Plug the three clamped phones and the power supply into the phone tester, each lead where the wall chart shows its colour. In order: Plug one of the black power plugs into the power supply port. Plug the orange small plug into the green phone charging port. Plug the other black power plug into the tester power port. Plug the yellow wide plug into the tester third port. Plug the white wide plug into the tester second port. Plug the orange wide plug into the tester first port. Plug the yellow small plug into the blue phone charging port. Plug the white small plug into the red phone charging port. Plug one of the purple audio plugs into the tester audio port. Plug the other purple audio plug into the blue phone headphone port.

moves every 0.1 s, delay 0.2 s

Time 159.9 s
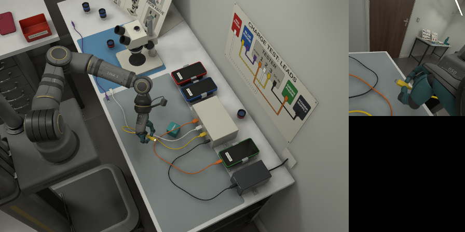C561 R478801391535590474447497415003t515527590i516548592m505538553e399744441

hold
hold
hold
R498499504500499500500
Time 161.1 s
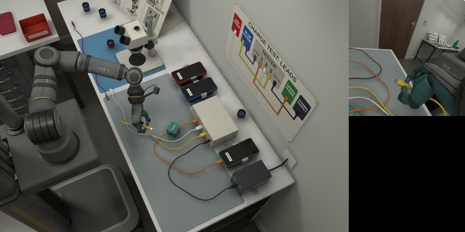C561 R474801407540590481464497407003t515527590i516548592m505538553e386743440

R512507536501476500500
R514508534501476500500
R515508534501476500500
R515508533500475500500
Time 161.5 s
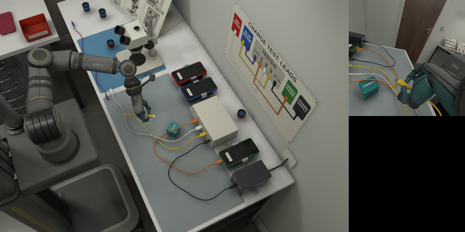C561 R477803420543590493490497401003t516527590i516548592m505538553e382744439

R515507534500475500500t500508497i501492496
R515508533500475500500t500507497i500493496
R516510534500476500500t501509496i501492495
R519516532501479500500t501511495i502490494
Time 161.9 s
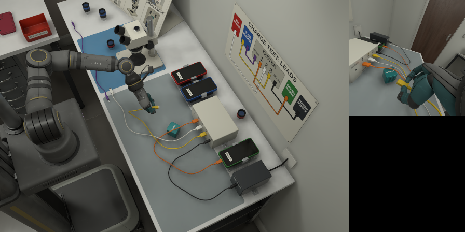C561 R482806432544590505518497402003t516527590i516548592m505538553e381745439

R522523530501482500500t501512494i502489493
R523528524501488500500t501513493i502488492
R522529518500492500500t501514493i501486491
R518525511
